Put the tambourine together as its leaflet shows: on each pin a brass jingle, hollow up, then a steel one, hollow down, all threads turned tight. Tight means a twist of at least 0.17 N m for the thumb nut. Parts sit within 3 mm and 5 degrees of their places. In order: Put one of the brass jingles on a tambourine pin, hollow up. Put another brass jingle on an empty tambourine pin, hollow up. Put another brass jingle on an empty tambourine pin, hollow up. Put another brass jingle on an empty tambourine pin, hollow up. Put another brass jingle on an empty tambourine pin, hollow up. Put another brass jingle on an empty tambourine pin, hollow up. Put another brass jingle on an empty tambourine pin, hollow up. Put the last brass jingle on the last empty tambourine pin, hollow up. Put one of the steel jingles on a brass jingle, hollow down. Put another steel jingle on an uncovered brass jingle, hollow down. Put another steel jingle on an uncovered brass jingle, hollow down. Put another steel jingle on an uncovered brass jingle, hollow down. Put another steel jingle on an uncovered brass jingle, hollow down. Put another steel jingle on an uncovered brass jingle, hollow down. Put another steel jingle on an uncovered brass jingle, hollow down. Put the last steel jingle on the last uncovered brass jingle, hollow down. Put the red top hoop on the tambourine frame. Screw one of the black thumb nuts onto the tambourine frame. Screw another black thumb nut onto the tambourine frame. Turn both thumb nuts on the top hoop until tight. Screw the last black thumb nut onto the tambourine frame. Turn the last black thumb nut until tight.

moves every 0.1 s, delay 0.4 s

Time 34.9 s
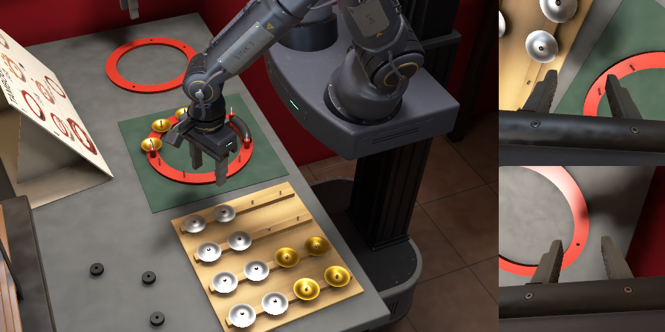C545 R421718607500600500444500583044e479606616 L480724466499600500429500570057e530605461

L537500460499511500500
L535501462499511499500
L532504466500510499500
L528507470500510500500
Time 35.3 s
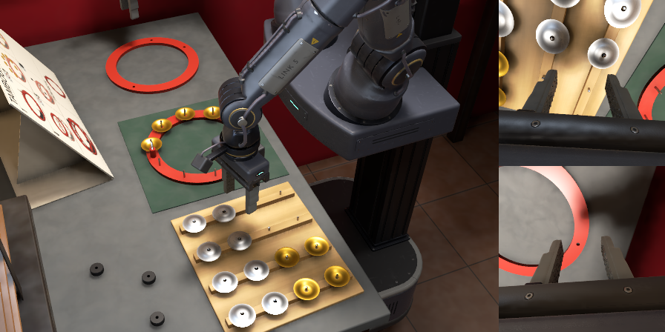C545 R421718607500600500444500583044e479606616 L493724452499600500438500579057e543604456

L519511479
L512514487499504500500
L506510495
hold
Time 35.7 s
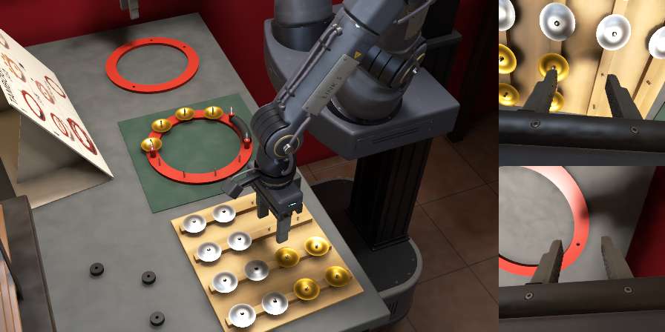C545 R421718607500600500444500583044e479606616 L510725434500600500452500588057e553604453

hold
hold
hold
hold
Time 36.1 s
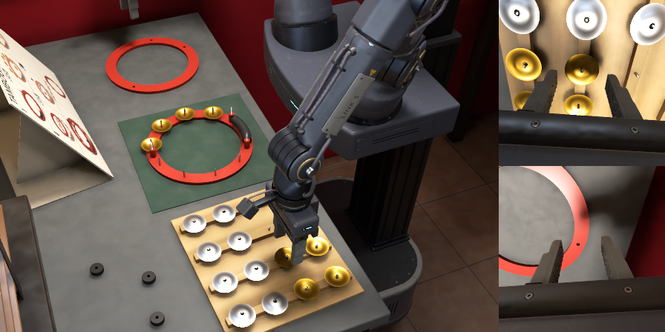C545 R421718607500600500444500583044e478606616 L515730427500600500458500591057e554607449

hold
L500499501
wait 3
L501507500
L500515500
